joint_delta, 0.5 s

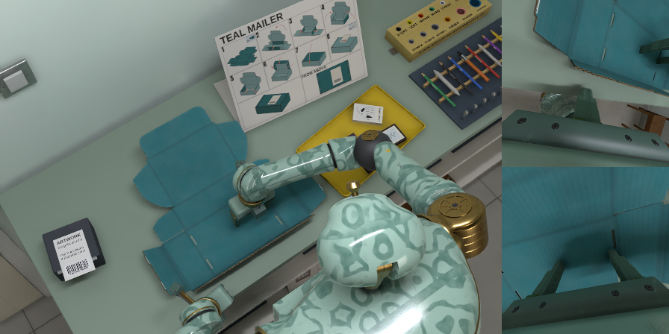R joints 65 14 -90 82 88 -94 101, 446 -36 15, 4 0 -100, -4 -100 0, 83. L joints 16 58 -57 135 45 -71 93, 303 172 41, 34 -33 -88, 0 -94 35, 0. Torso joints 384. Base. Camera -100 333 1570, 38 -26 -89, -57 -82 -1

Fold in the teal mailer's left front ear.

R490496495488489509489501 L497513503495495517489500 B500500500
